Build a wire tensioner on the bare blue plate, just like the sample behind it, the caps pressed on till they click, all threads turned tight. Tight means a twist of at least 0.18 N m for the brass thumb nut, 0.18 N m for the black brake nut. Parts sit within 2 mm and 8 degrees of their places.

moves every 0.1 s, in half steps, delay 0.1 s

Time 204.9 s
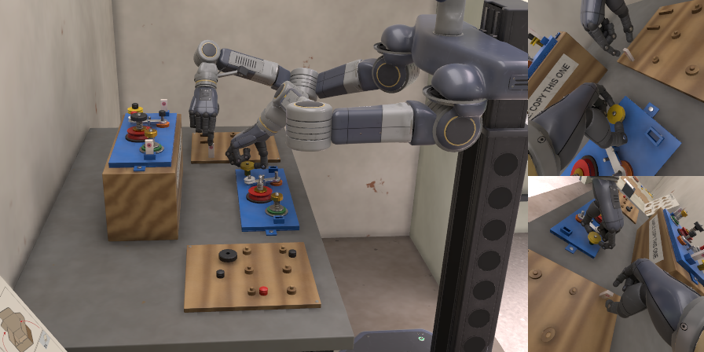C523 R467658678500600500500500400016t515524625i515566626m506544574r490540566l479539560e534631718 L493668646500600500596500472020t518477606i517429608m506455562r490457556l478459551e525607560

R503500497t501505499i501492498m500500498r500500498l500500498
Rt500499500i500499500m500500501r500500501l500500499
Rt500504500i500497500m500500499r500500499
R503500500t500507499i500495499m500500497r500500497l501501498
Rt500502500i499502500m500500501r500500501l500500501
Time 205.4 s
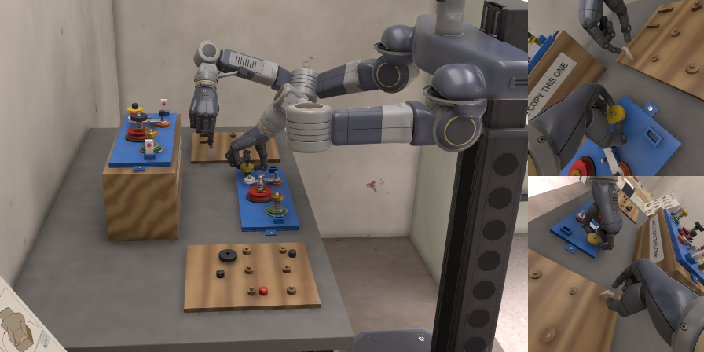C523 R467658678500600500500500400009t515528624i516562625m506543573r490540565l479539559e534632718 L493669646500600500596500472020t517477606i517429608m506455562r490457556l478459551e525608560

R502500499m500500502r500500502
R503500497
R503500497500498500500
hold
R503500497
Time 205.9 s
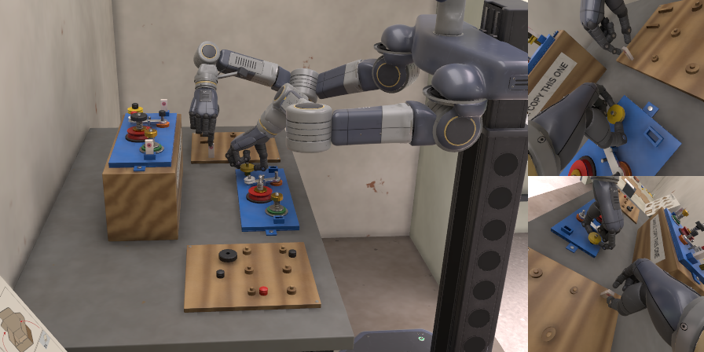C523 R467659678500600500500500400009t515530624i515564625m506544574r490540566l478539560e534632718 L493669646500600500596500472020t517477606i517429608m506455562r490457556l478459551e525608560

hold
R502500499
R502500499
hold
R503500497
hold
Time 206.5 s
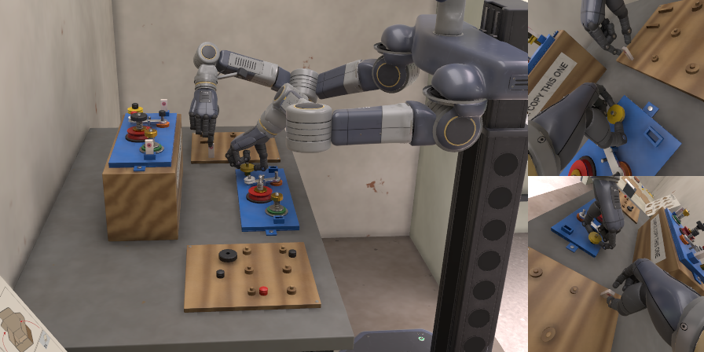C523 R467659678500600500500500400009t515530624i515564625m506544574r490540566l478539560e534632717 L493669646500600500596500472020t517477606i517429608m506455562r490457556l478459551e525608560

hold
R502500499
hold
R503502497
R503504497
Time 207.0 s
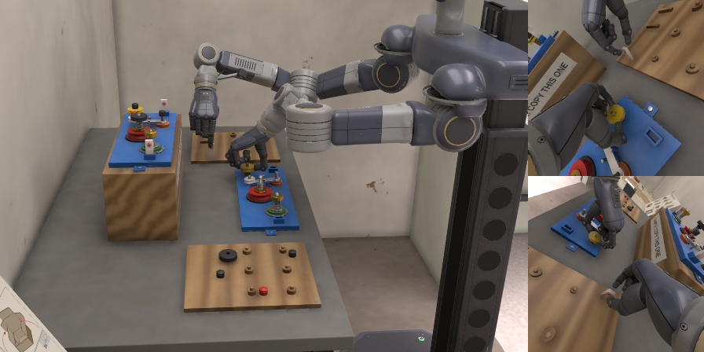C523 R467660678500600500500500400009t515530624i515564625m506544574r490540566l478539560e534632717 L493669646500600500596500472020t517477606i517429608m506455562r490457556l478459551e525608560

R502512499
R502524499
R503524497
hold
hold
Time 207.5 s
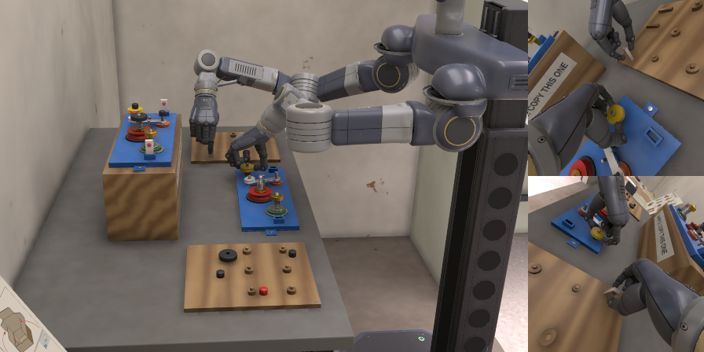C523 R467665678500600500500500400009t515530624i515564625m506544574r490540566l478539560e535635717 L493669646500600500596500472020t517477606i517429608m506455562r490457556l478459551e525608560

hold
R503498500t500504500i500497500 Lt499498500i500503499
L503496497t500501500i500501500
Rt500504500i500497500 Lt500502500i500499500
Rt500503500i500496500 L502496499t500503500i500497500
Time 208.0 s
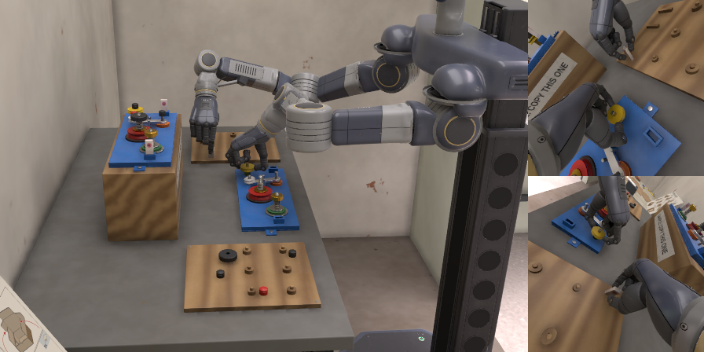C523 R467665678500600500500500400005t515533624i515562625m506544574r490540566l478539560e535635717 L493668646500600500596500472022t517478607i517429608m506455562r490457556l478459551e525607560

Rt500503500 L502488499t499504500i500496500
Rt500503500i501496500 L503474497t499505501i499494500m500501503r500501502l500501502e500484500
Rt500503500i501496500 L501454486m500501507r500504503l501503503e504470486
Rt500503500i501496500 L500440469t500502500m500502507r500501505l500502505
Rt500502499i500498499 L498448436m500500506r500501503
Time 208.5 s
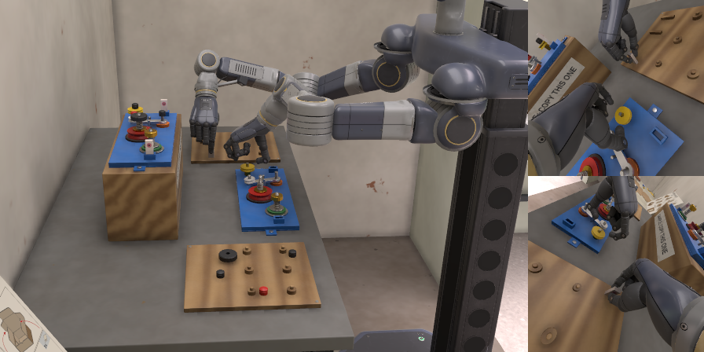C523 R467665678500600500500500400000t515536624i516557625m506544574r490540566l478539560e535635717 L492663645500600500596500472030t516484607i516422608m506456566r490459558l478460553e525603559

R500494497t501508497i501493497m500500498r500500498l501500498 L493462409m500500505r500499505l500500502e524482417
R502488496t502514495i502487495m500500497r500500497 L493484393l501500502e533492406
R505476496t501514495i502486495m500500497r500500497l501501497 L493496390m500500502e542498407
R505458496m500500497r500500497 L493500390r500500502l501500502e548504412
R505442490t502514495m500500497r500500497l501500497 L492498391l500500502e555506414
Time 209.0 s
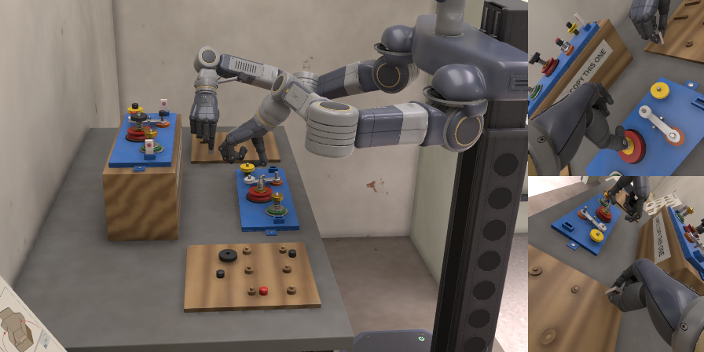C523 R467661678500600500500500400000t515538624i516556625m506544571r490540563l479540557e535634717 L490655618500600500596500472030t516485607i516422608m506457574r490459564l479461558e533600536

R514430470500498500500m500500497r500500497l500500498 L493498393r500501501e560506420
R526430447m500500497r500500497l500500498 L493498390r500501501e566508426
R533450425505500496500m500500497r500500497l500500498 L493500390e568508435
R539476409509502492500 L495500392e572510439
R540492405509502492500m500500497r500501498l500501498 L492500391e571510448
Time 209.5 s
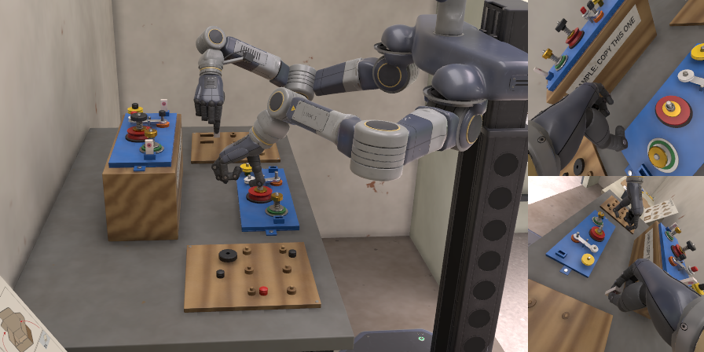C523 R473645665502600502501502400000t515538624i516555625m506544566r491540558l479540553e531628716 L488655588500600500596500472030t516485607i516422608m506457574r490460566l478461559e551601513

R542498404508502494500 L492498391
R542500404506500495500e480498464 L493498393
R542500404506500495500m500501498r499501499l500501499e479492463 L494498395
R542498404506502495500 L494500400
R542498404506502495500 L492502407
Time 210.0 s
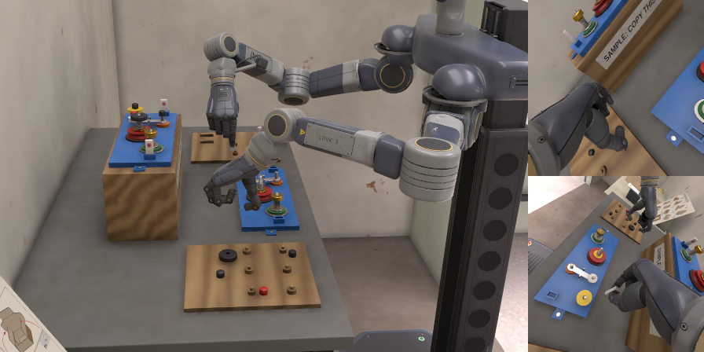C523 R484645638508599510500510401000t515538624i516555625m506545563r490541557l478541551e526628706 L485654558500600500596500472030t516485607i516422608m506457574r490460566l478461559e570605501

R542498404506502495500r500502499 L494506419e528514489
R543500406506500495500 L496512433e525514492
R542500407506500495500 L498524457e515516496
R542500407506502495500 L500530479e503520500
R542498407506502495500 L502518493e498514501
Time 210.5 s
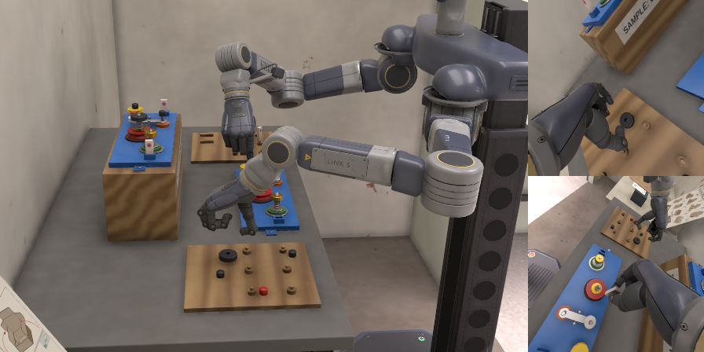C523 R496645611513598517500517401000t515538624i516555625m506545563r490543556l478541551e520626690 L484659540500600501596500472030t516485607i516422608m506457574r490460566l478461559e579609498

R542498407506502495500
R540500411509502495500 L503500503
R536502419509500495500
R531512432505500496500
R526524444e506502458
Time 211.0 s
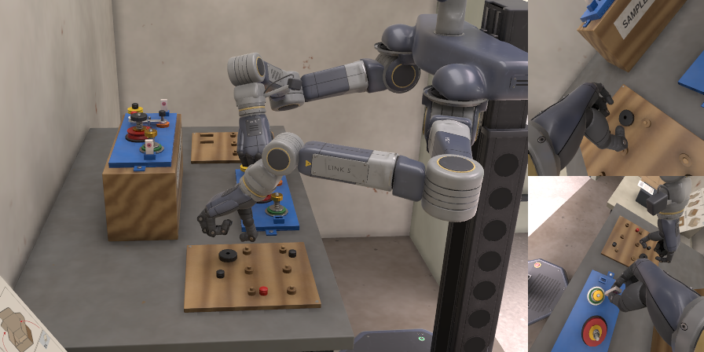C523 R506646587519595525500525403000t515538624i516555625m506545563r490543556l478541551e518620668 L484661539500600500596500472030t516485607i516422608m506457574r490460566l478461559e579611498

R520540459e506512474
R515550474e507522486
R508548488
R505538496
R503522500
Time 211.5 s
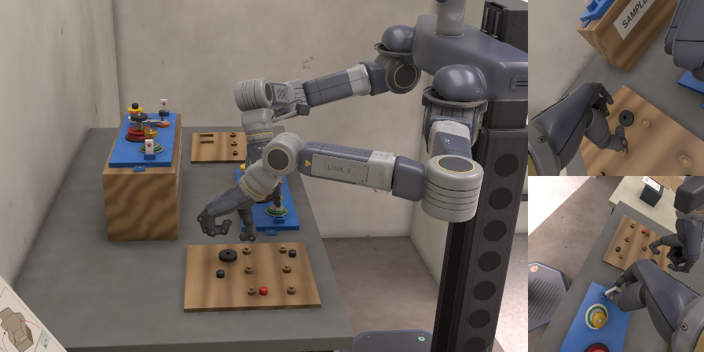C523 R510656578519595525500525403000t515538624i516555625m506545563r490543556l478541551e520624661 L484661540500600500596500472030t516485607i516422608m506457574r490460566l478461559e579611498

hold
hold
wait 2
R503500503
R502500506 L502498506
hold
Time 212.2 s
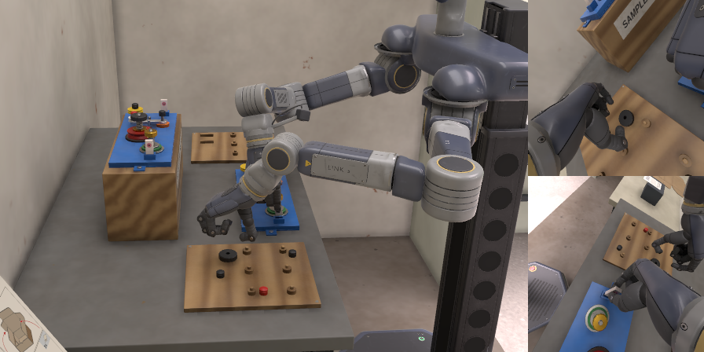C523 R510660578519595524500525403000t515538624i516555625m506545563r490543556l478541551e520626661 L484661540500600500596500472030t516485607i516422608m506457574r490460566l478461559e579611498

R501498504 L501498504
hold
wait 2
Lt500501503i500497504m500500503
Lt501507511i501489513m499496520
Lt500517516i502480516m498474543
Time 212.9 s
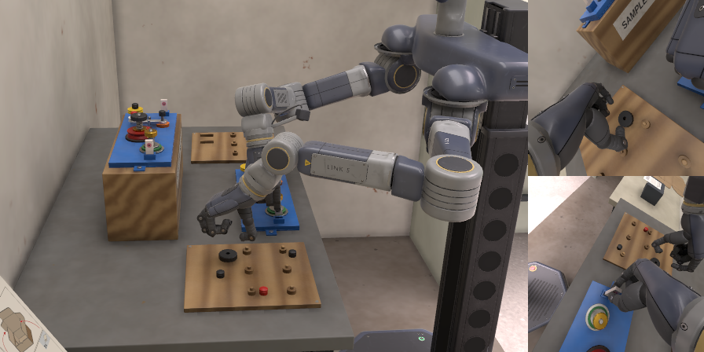C523 R510659578519595524500525403000t515538624i516555625m506545563r490543556l478541551e520626662 L484661540500600500596500472033t516485609i516419611m506457577r490460566l478461559e579611498

Lt500523512i507481511m500451544
Lt499519504i506487503m501444527
Lt499509500i505495499m502467507
Lt499504499m501483500
hold
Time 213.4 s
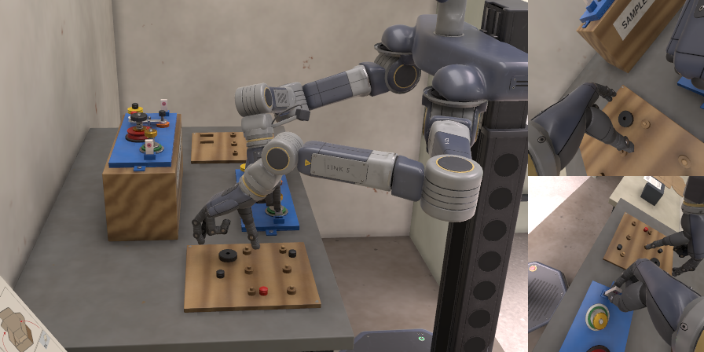C523 R510659578519595524500525403000t515538624i516555625m506545563r490543556l478541551e520626662 L484661540500600500596500472096t516511623i523395624m506399626r490460566l478461559e579611498

hold
R503500503502502499500 Lt500496501i500507501m500504499
R504502505503504497500 L501500502t500489502i500517502m500512500
R503504503 Lt500488501i500515501m500512500
R503506503 L503502503t499488500i500512500m500513500
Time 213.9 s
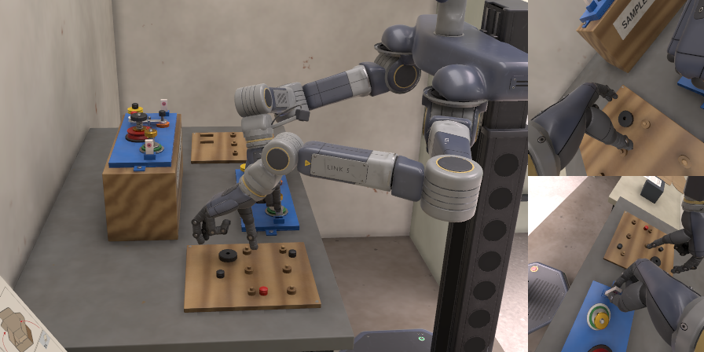C523 R510660579521595525498526403000t515538624i516555625m506545563r490543556l478541551e520626662 L484661540500600500596500472085t516504625i523407626m506403625r490460566l478461559e579611498

R501506502 Lt499490500i500511500m500512500
R501506502 Lt500489500i500510500m500512500
R500502503 L501500502t500489500i500505500m500506500
R498500501 Li500502500m500505500
R499498498500500503500t503514495 L501502502t500497500i500501500m500504500
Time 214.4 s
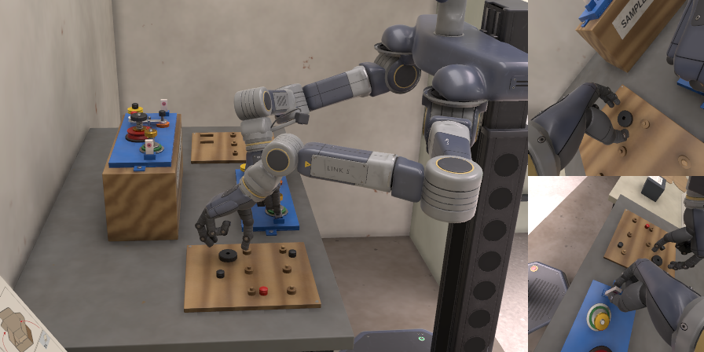C523 R509662579521595525498526404000t515538624i516555625m506545563r490543556l478541551e520627662 L484662540500600500596500472052t515487625i523421626m506419625r490460566l478461559e579612498

R503498497497500505500 Lt500501500i500502500m500501500
R505500503487496509500 Lt500495499i500504499m500503499r500500499l500500499
R508502512478494514500 L503500503t500498500i500501500m500501500r499500500l501500500
R507504515472504516500 L503500503i500499500r500500501
R509504513470512517500 L503500503r500500501l500500501
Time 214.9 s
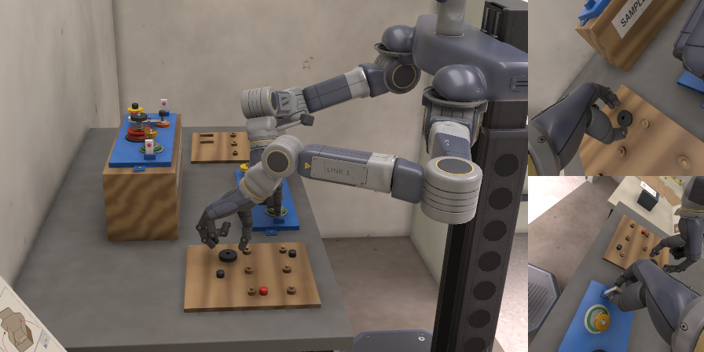C523 R510662579513598517499517402000t516538624i516556625m506545563r490543556l478541551e520630667 L484662540500600500596500472045t515483624i523424625m506423625r490460566l479461559e579612498

R510506515470504515500e516544560 L501500502t500501500
R509506513475492511500 L501502502
R505506509484494506500
R502506506494502502500 L501500502
L501500502
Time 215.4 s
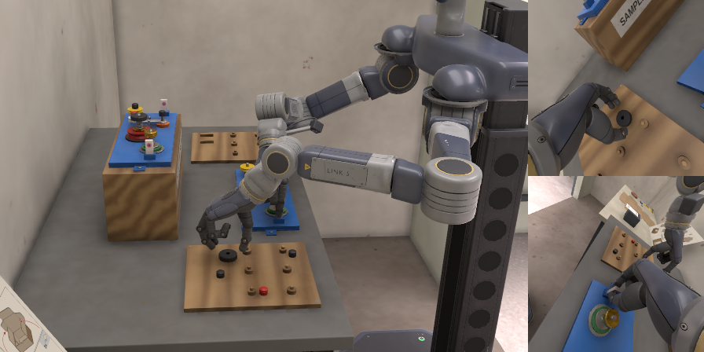C523 R511664581502600493497493400000t515538624i516556625m506545563r490543556l478541551e525642681 L484663540500600500596500472047t515484625i523423625m506422625r490460566l478461560e579613498

L501502502498498501500
L503504503
L503508503
L501518502
L501526502e498510501
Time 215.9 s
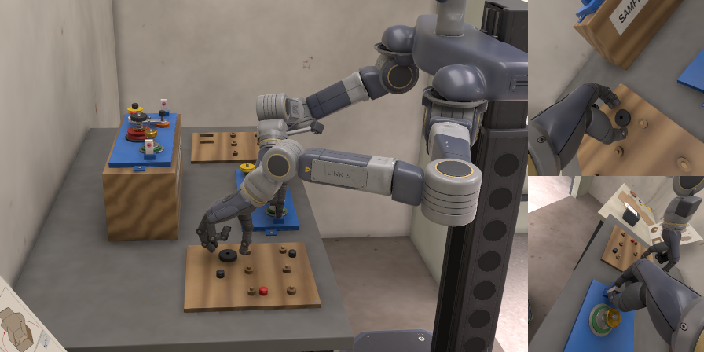C523 R511664581502600493496493400000t515538624i516556625m506545563r490543556l478541551e525642681 L484665540500600500596500473047t515484625i523423625m506422625r490460566l478461560e579613498

R501500502 L503518503
hold
hold
L503498500
Rt502510497i502489496 Lt500495500i500504500m500504500
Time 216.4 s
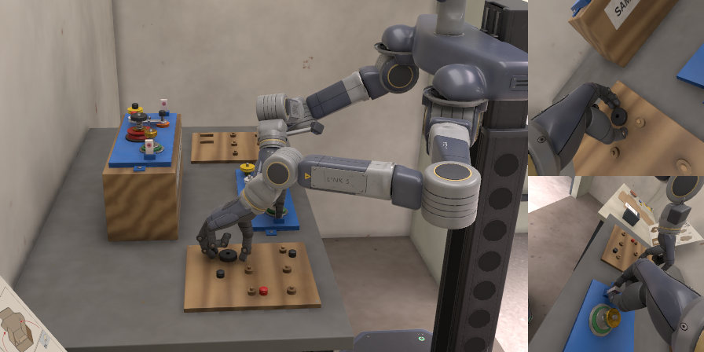C523 R511664581502600493496493400000t515538624i516556625m506545563r490543556l478541551e525642681 L484668540500600500596500473047t515484625i523423625m506422625r490460566l478461560e579615498

R503496503t501503499i501496499 Li500505500m500505500
Rt500499500i500501500 L501498502t500495500i500505500m500505500
Rt500498500i499502500 Lt500495500i500505500m500505500
Rt500497500i499503500 Lt500495500i500505500m500505500
Rt500496500i499504500 Lt500495500i500505500m500505500
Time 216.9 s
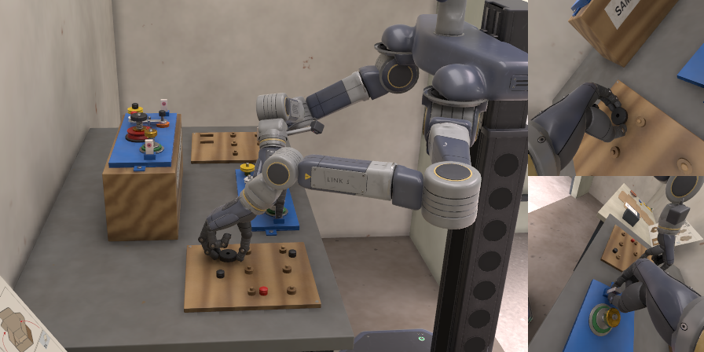C523 R511664581502600493496493400001t515536624i516558625m506545563r490543556l478541551e525642681 L484668540500600500596500473034t515478625i523429625m506429625r490460566l478461560e579615498

R501496502t500495500i499506500m500499505r500498504l500500503 Lt500497500i500501500m500501500
R501486502m500499504l500499503 Lt501492498i500502499m500502499r500500498l501499498
R501474504t500497501m500499507r500498507l501498506 Lt501487497i499504499m500504498r500500497
R501456520t500498501i500501500m500500504r500500504l500499503 L501492502t501486497i499506499m500506498r500500497l501500497
R501444538t500499500m500501504r500500504l500500503 L503482503t501487497i499508499m500507498r500500497l501500497
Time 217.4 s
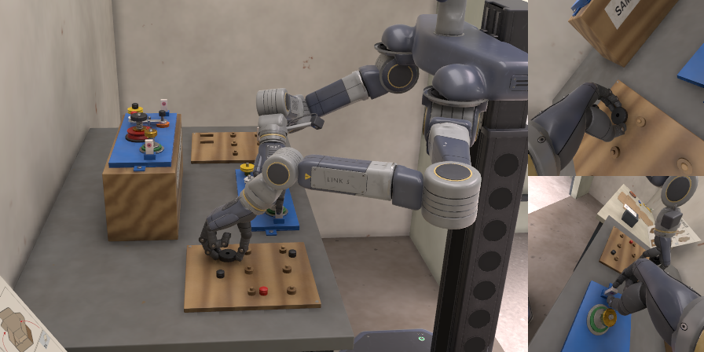C523 R511661581502600493496493400009t515530624i515564625m507544568r490541561l478540555e524641681 L484668540500600500596500473032t515476624i524430625m506430625r490460565l479460558e579615498

R498456557500506500500m500500502l500500502 L502474506i499508498r500500497
R496474566500512500500m500500502r500500502 L503472510m500507498r500500497l500500498
R497488549502524499500m500500502e508502543 L507468523r500500497l500500498
R499496533502534499500r500499501l501500501e505498530 L511466538
R500500540502536499500m500500502r500499501 L512472545500496500500r500499497l500499498e481474506
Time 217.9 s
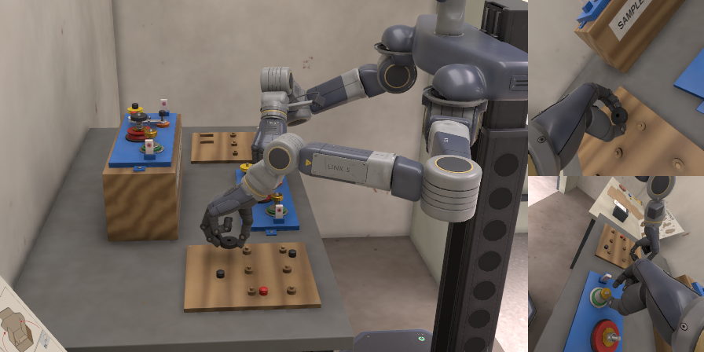C523 R510652595501600493482493402010t515530624i515565625m507544573r490541565l478540558e525639691 L485661543500600500596500473031t515476624i524431625m506431625r490460560l479460554e579612498

R498498562502536499500l500499501 L513480546500492500500e481472506
R496498579502538499500 L510486539500484500500
R496500585502538499500 L508492528500478500500r500499499l500499499
R496500585502538499500 L505494522500476500500
R496498585502536499500 L507494523500474500500
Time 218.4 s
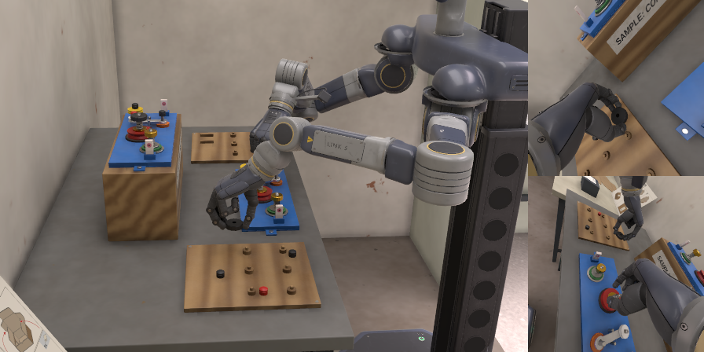C523 R508652614500600493448494415010t515530624i515564625m507544574r490540566l478539560e531642704 L487657553500600500599500486031t515476624i524431625m506431625r490459557l478459552e575605499

R496498585503536497500e536508551 L511490538500474500500r499499499l500499499
R496500585503538497500e536506548 L514488551500474500500
R494498586502538499500e539508543 L515486558500474500500
R496498585502536499500e542508540 L514486559500474500500
R496498585503536497500 L515486558500476500500
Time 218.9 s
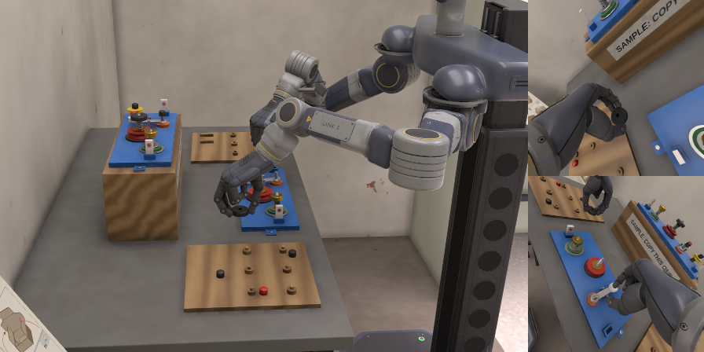C523 R507651637499600494421496439010t515530624i515564625m507544574r490540566l478539560e542646718 L490654565500600500599500511031t515476624i524431625m506431625r490458556l478458551e566601504

R496500585503538497500 L515488558500476500500e441482539
R495500583503538500500 L515488558500474500500e439478546
R495498583503536500500 L515488558499474498500
R496498585502536499500 L515488555499474498500
R496498585502538499500 L515488555500474500500
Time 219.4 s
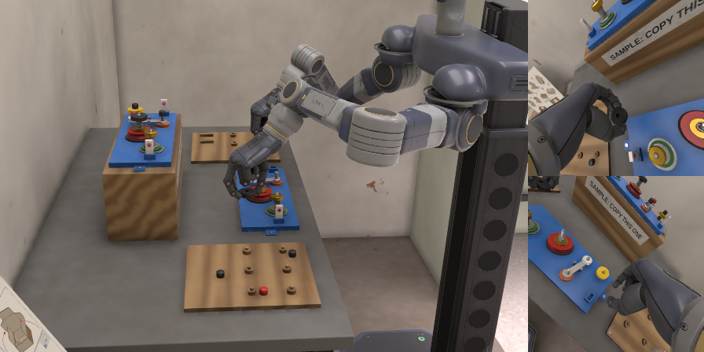C523 R505651661499600496405498470010t515530624i515564625m507544574r490540566l478539560e555649727 L493651581500600499594500535031t515476624i524431625m506431625r490458556l478458551e549596516

R495498583503538497500e535498523 L515486558500474500500e448488565
R495498583503538497500e534496521 L514486556500474500500e450488568
R496498585502538499500e534500518 L514488554500476500500e458490567
R496498582502536499500e531500515 L516490550500476500500e468480567
R495498583503536500500e534484524 L512492539500474500500e478468561
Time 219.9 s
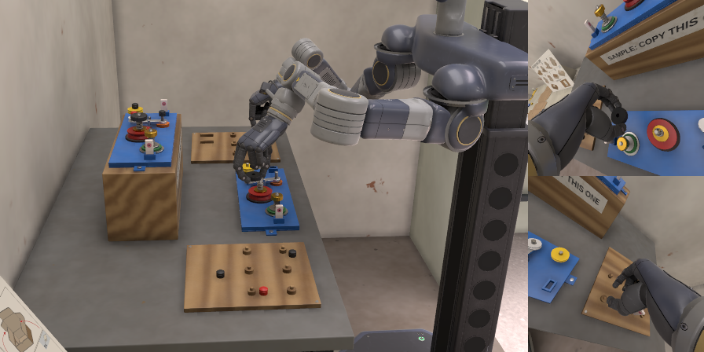C523 R503651682499600497400499503010t515530624i515565625m507544574r490540566l478539560e566650732 L497648595500600500584500555031t515476624i524431625m506431625r490458556l478458551e535593533

R496498579503538500500e533472530 L509494526500474500500e486466551
R498498559502538499500e515470524 L507494520500476500500e491470545
R498498538502536499500e501460523 L507494520502478499500e490482540
R499500527502532499500e500458521 L509496526502486499500
R499500530502528499500e504460520 L510498533500494500500
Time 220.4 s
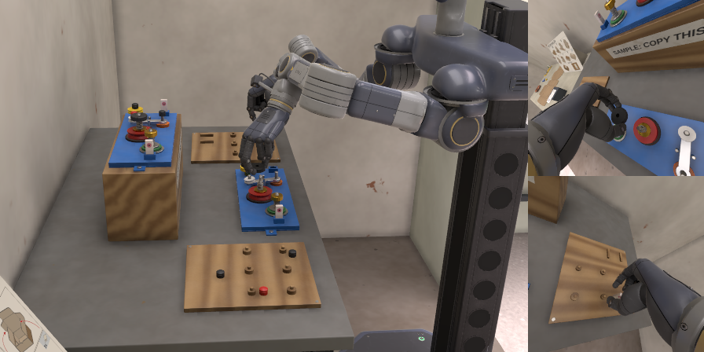C523 R502651702500600499409500541010t515530624i515565625m507544574r490540566l478539560e572643739 L499647605500600500568500574031t515476624i524431625m506431625r490458556l478458551e531585548

R499504545502516499500e523480515 L511506538
R498512557e541502508 L511512535500498500500e491500539
R499524543 L508518522e498490528
R500528521 L505518506e500494513
R500518506 L503510497e501496502
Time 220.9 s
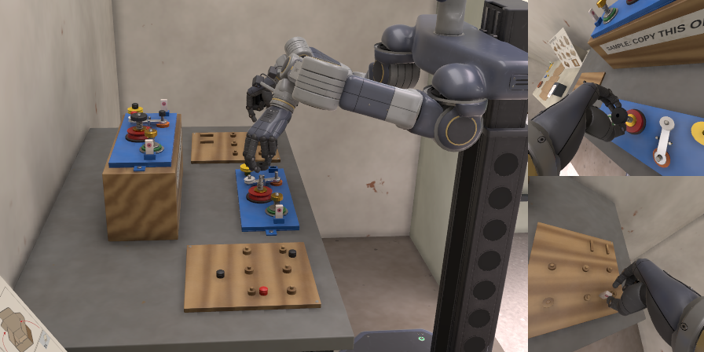C523 R501656713501600499413501549010t515530624i515565625m507544574r490540566l478539560e580640742 L501650613500600499566500575031t515476624i524431625m506431625r490458556l478458551e529584558

R502504499501500502500
hold
hold
hold
L502500499
R502498496 L500500497
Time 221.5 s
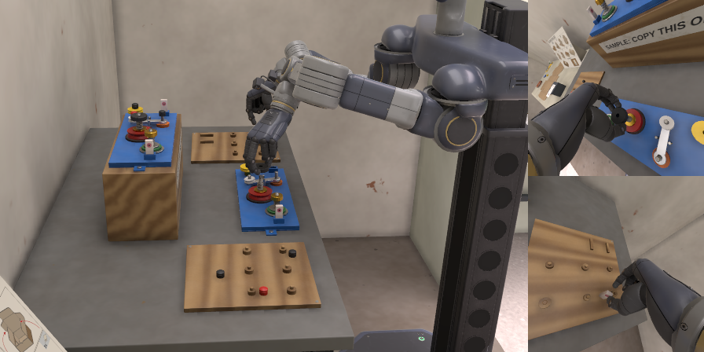C523 R501657714500600500413500549010t515530624i515565625m507544574r490540566l478539560e581641742 L501651613500600500566500575031t515476624i524431625m506431625r490458556l478458551e529584558

R502498493 L500500494
hold
hold
hold
R503506500 L503504497
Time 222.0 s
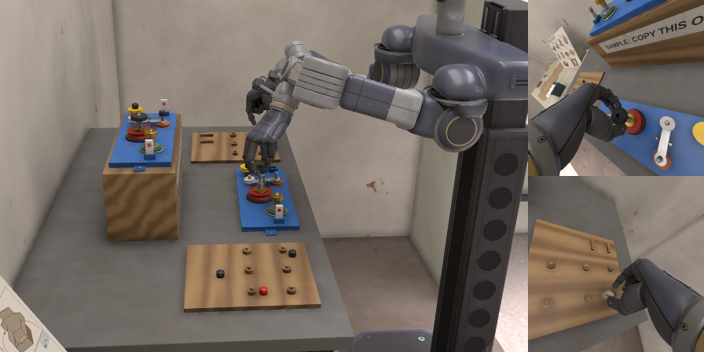C523 R501657713500600500413500549010t515530624i515564625m507544574r490540566l478539560e581641742 L501651612500600500566500575031t515476624i524431625m506431625r490458556l478458551e529584558

R502514499500502500500 L505510496
R502522499 L505514496
R502526499501502502500 L503516497
R502522499 L502518499
R502516499 L502518499500508500500
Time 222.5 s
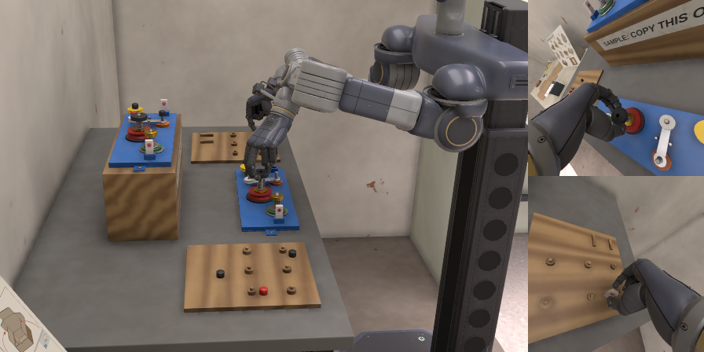C523 R501663713500600500414500551010t515530624i515564625m507544574r490540566l478539560e583645740 L501655612500600500566500575031t515476624i524431625m506431625r490458556l478458551e528586558

L502510499501544502500
L503502497501584502500e523484431
R503498497 L503500497500602500500
L503500497500598500500e539494409
L504500499500560500500
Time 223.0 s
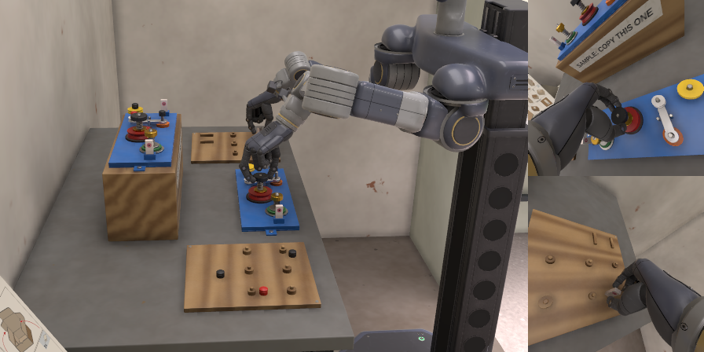C523 R501665713500600500414500551010t515530624i515565625m507544574r490540566l478539560e584646740 L501656612500600500597500523031t516476624i523430625m506431625r490458556l478458551e532585545

L504498499501522502500
hold
hold
L502500499t499490498i499506499m500505498
L499500498t500497500i500502500m500502500
L490502498t500501500i500499500m500499500
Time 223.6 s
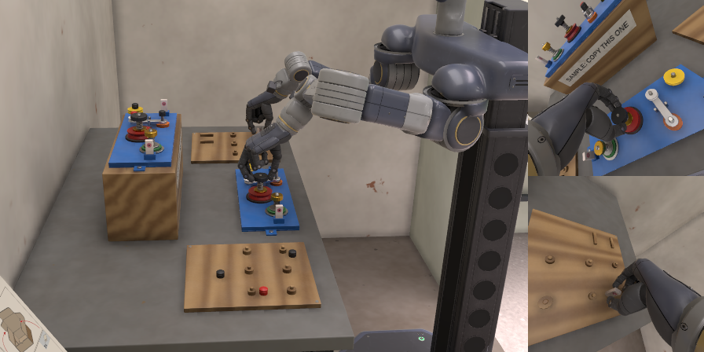C523 R501665713500600500414500551010t515530624i515564625m507544574r490540566l478539560e584646740 L501656612499600500600501505031t516476624i524430625m506431625r490458556l478458551e536585537

L480504498t500502500i500498500m500498500
L477506498t501501500i500496500m500496500
L476504494500498500500t501499499i500495500m500495500
L478502480t501503499i500488500m500488500r500500503l501502503
L474502467t500501499m500489500r500501504l501503504e513498478
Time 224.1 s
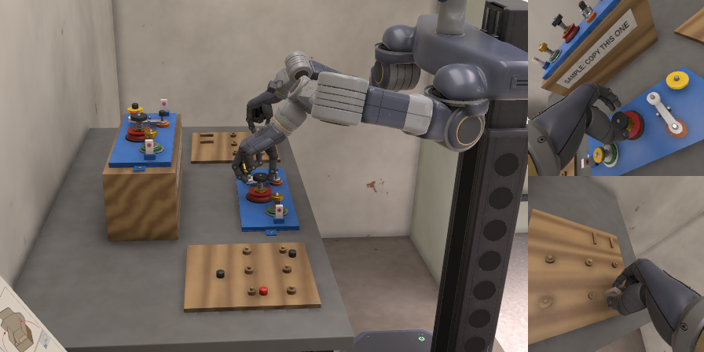C523 R501664713500600500414500551010t515530624i515565625m507544574r490540566l478539560e584646740 L498657612500600500600500504046t515488625i524427625m506428625r490458556l478458551e535586537

L464502470i500493500r500500505l500501503e510498484
L454500486t498493500r500500504l500500502
L459500514t502491500r500500503l500500502
L473498533t506491501
L497498542t508494501r500500502l500500502
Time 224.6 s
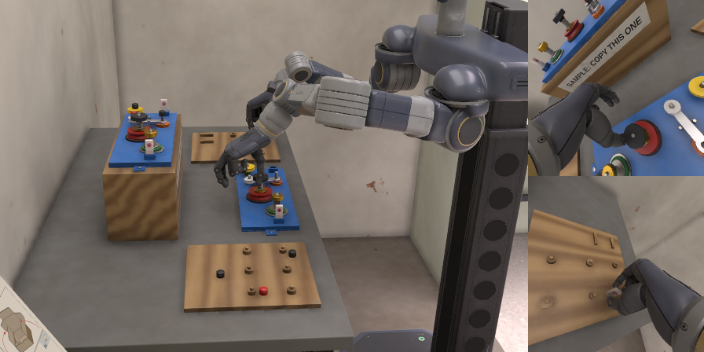C523 R501664713500600500414500551010t515530624i515564625m507544574r490540566l478539560e584646740 L488658608500600500600500505062t508493623i524416625m506416625r490458563l478460556e536587535

R504498502500500500500 L519498544t510499501
L539500530t509505501l501500502e491494523
L547502510t506510501r500501501e499490508
L543502482t500512500e508492488
L529502463t497510500r500501501l500501501e515496471
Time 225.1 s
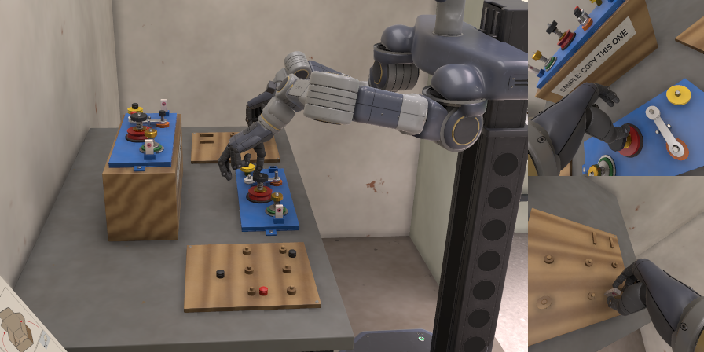C523 R501665714500600500414500551010t515530624i515564625m507544574r490540566l478539560e584646740 L492657617500600500600500505052t522483624i524416625m506416625r490459565l478460558e533587542

L506500455t494507500e518498466
L487500456t493503500e518500469
L468500472t492497500e509502482
L457500489t493492500
L461498512t497489500
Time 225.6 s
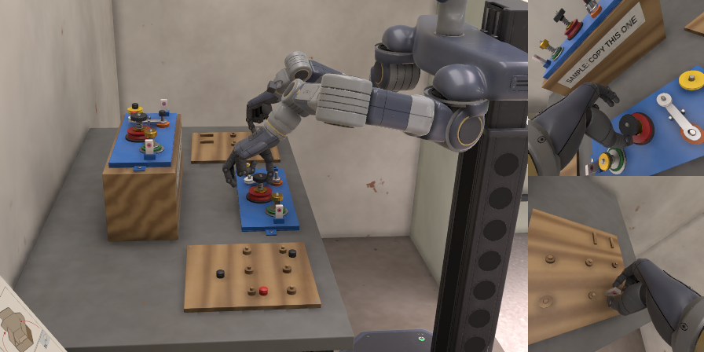C523 R501664713500600500414500551010t515530624i515564625m507544574r490540566l478539560e584646740 L494658608500600500600500505070t518501624i524416625m506416625r490460566l478461559e537586534

L473498533t503489500
L494498545t508491501
L516498547t512496501
L538500533t512503502e491494523
L552502511t510511502e499490508
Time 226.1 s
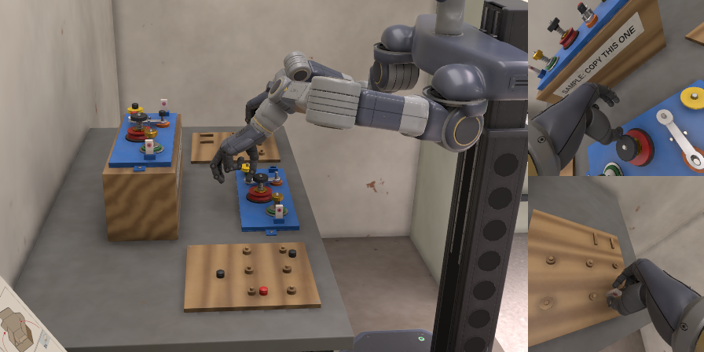C523 R501665713500600500414500551010t515530624i515565625m507544574r490540566l478539560e584646740 L487657614500600500600500505047t510478623i524416625m506416625r490460566l478461559e533588540

L547504484t504515501e508494488
L531502463t498515500e515496471
L506500455t495510500e518496466
L485500458
L468500472t493499500
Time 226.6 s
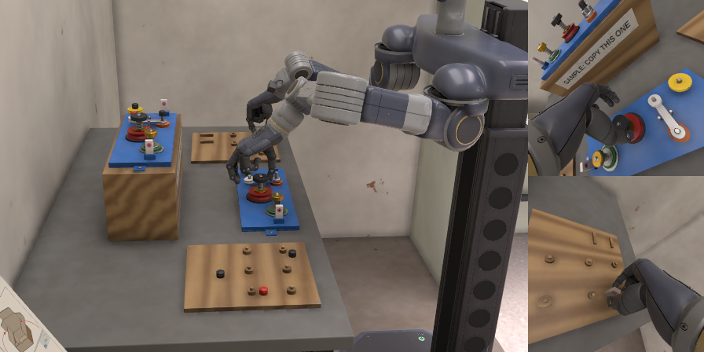C523 R501664714500600500414500551010t515530624i515564625m507544574r490540566l478539560e584646740 L496658612500600500600500505063t524494624i524416625m506416625r490460566l478461559e536586537

L458500488t492493500
L459498511t496489500
L470498533t502488500
L494498545t508490501e480502538
L517500548t512495502e483496538
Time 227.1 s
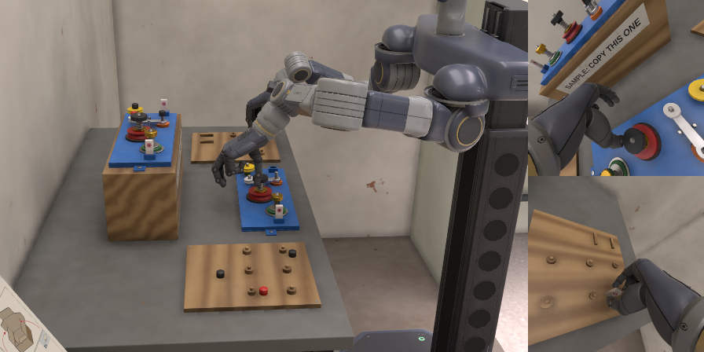C523 R501664713500600500414500551010t515530624i515564625m507544574r490540566l478539560e584646739 L487658609500600500600500505061t504492623i524416625m506416625r490460566l478461559e535588537

L540500534t513503502
L552502511t511511502
L547504484t504516501
L529502463t498514500
L506500455t495509499e520492468
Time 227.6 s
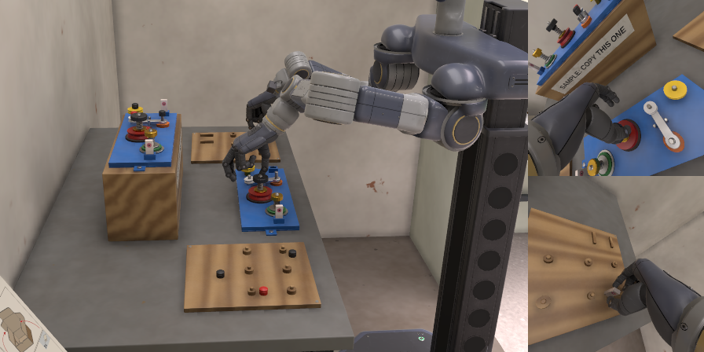C523 R501665714500600500414500551010t515530624i515565625m507544574r490540566l478539560e584646740 L495658615500600500600500505056t523487625i524416625m506416625r490460566l478461559e533587540

L485500458
L468500472t493499500
L457498489t493495500
L459498514t497491500
L470498533t502490500
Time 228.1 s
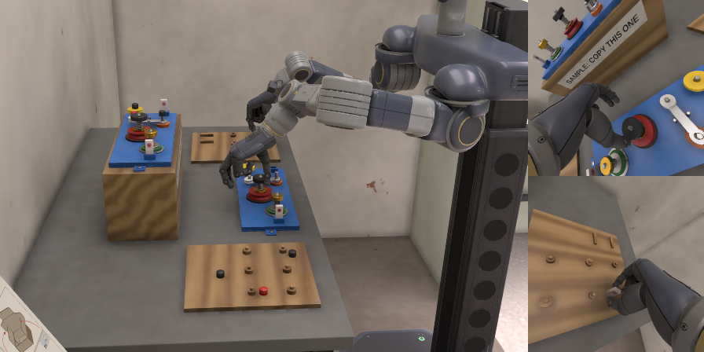C523 R501664713500600500414500551010t515530624i515565625m507544574r490540566l478539560e584646740 L492658607500600500600500505070t514501624i524416625m506416625r490460566l478461559e537587534

L494498545t508491501e480500538
L517498548t513494501
L540500534t513502502
L551504514t512511502
L546504487t505516502
